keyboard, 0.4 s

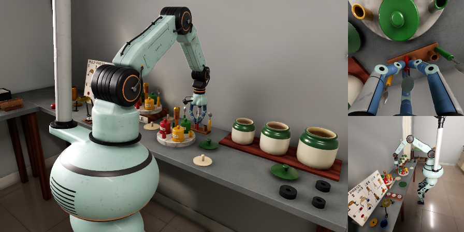R 139 494 1233, 0 100 -1, -4 1 100, 9, tips 0 -11 147, 12 7 147, -12 7 147. Base. Camera 1322, 1 36 93, 100 -2 0

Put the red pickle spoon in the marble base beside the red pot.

> r10 x9 thumb 0 4 -4 index -6 -3 -5 middle 6 -4 -5
